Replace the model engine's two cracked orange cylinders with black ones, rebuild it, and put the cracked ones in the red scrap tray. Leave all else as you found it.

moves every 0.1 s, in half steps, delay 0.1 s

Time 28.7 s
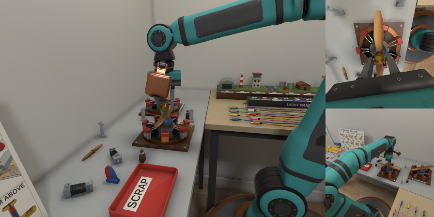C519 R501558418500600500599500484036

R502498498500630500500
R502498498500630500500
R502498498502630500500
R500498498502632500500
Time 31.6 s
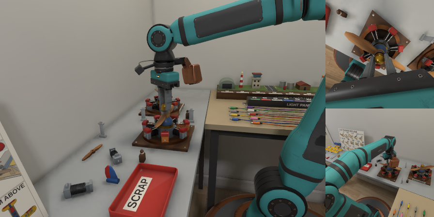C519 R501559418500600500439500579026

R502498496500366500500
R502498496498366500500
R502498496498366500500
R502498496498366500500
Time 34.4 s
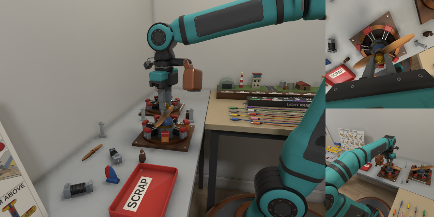C519 R501558418500600500555500584026

R500482498500502500500
R496466500500504500500
R478444502500518500500
R455436504500534500500
R417456508500562500500
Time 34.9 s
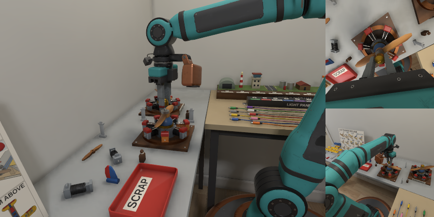C519 R500553418500600500557500582026

R386492511500584500500
R366540513500600500500
R364574513500602500500
R384598511500590502500
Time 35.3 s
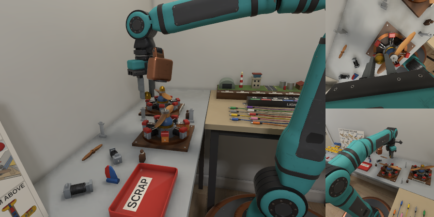C519 R483550420501600500588499548026

R411608509500568502500
R447610505500542502500
R476606502500520502500
R494592499
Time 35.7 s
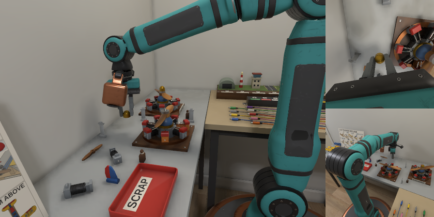C519 R465568423501600500600499504026

R502574498502502502500
R502552498
R502534498
hold
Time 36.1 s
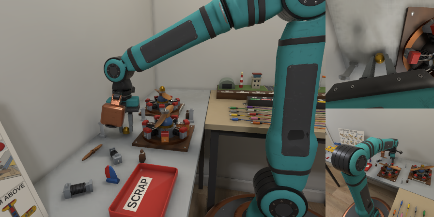C519 R464584423500600500600500500026

R504504500500500500516
hold
hold
R502498498
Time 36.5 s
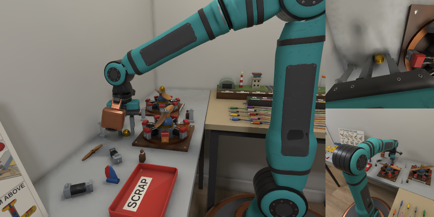C519 R464585423500600500600500500042

hold
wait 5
R504496500
hold
hold
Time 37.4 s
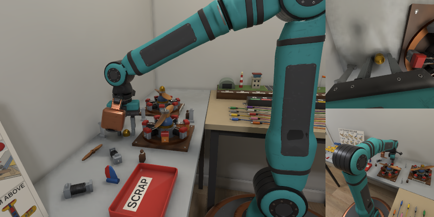C519 R464585423500600500600500500042

R502498500
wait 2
R502482498
R502462498
R502432498
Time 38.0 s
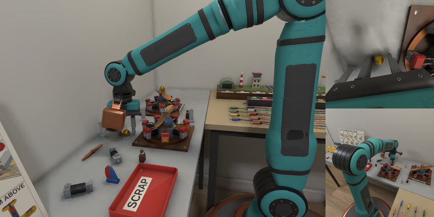C519 R464585423500600500600500500042

R502408500
R502392500
R504386498
R514386497500502500500
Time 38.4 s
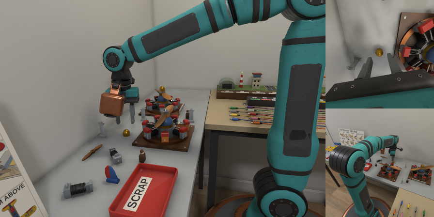C519 R464568423500600500600500500042

R528390497500506500504
R555406493500510500500
R583428490500516500500
R612460487500522500500
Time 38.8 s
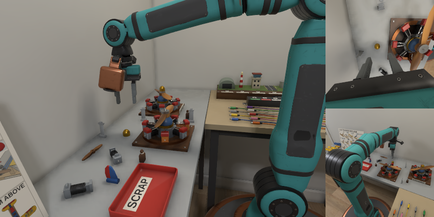C519 R468552422500600500600500497046

R630482485500526500500
R628494484500526500500
R614498487500522500500
R585506490500516500500
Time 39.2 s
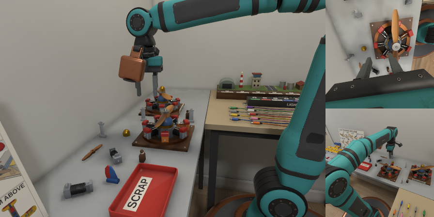C519 R489547420500600500599500483046

R559518492500512500500
R533546495
R514568497
R504578498
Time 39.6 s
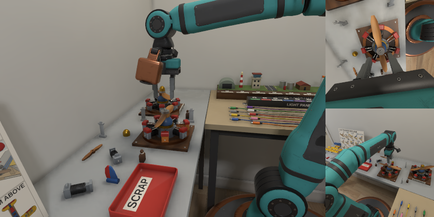C519 R501550418499600500597500475046

R502572498
R502552498
R502532498
R500514498
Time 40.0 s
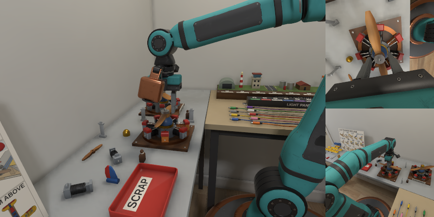C519 R501563418500600500597500474046

R500506498500500500460
R500502498500500500460
R502500498500500500468
R502500498
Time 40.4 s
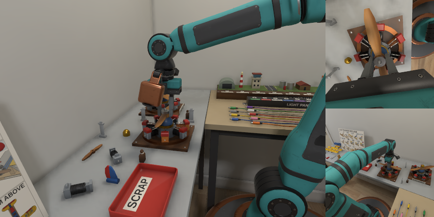C519 R501565418500600500597500475030

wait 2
R502484498
R502466498
R502440498
R502426500
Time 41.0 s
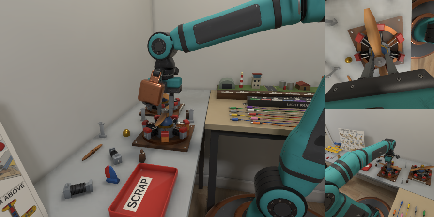C519 R501562418500600500597500475030

R507418509
R512422519
R522442538500498500500
R531466555500496500500
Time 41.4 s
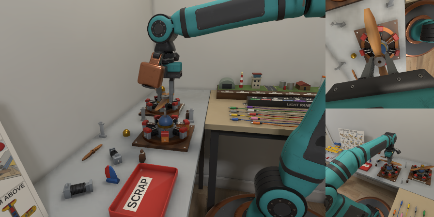C519 R502549420500600500597500475030

R537486570500494500500
R541494576
R542498581502494498500
R544498583
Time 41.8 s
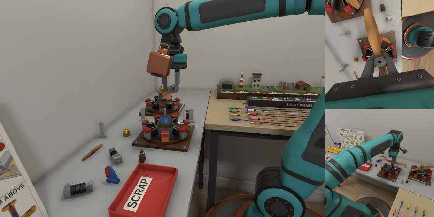C519 R508546431499600499597501477030

R544498583502494498500
R544498581502494500500
R544498581502494500500
R544498583502496500500
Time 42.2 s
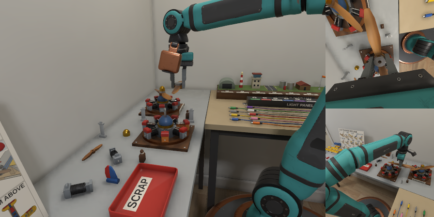C519 R516546445500600499598500481030

R542498583502496498500
R542500583502494498500
R542500583502494498500
R544500583502494498500
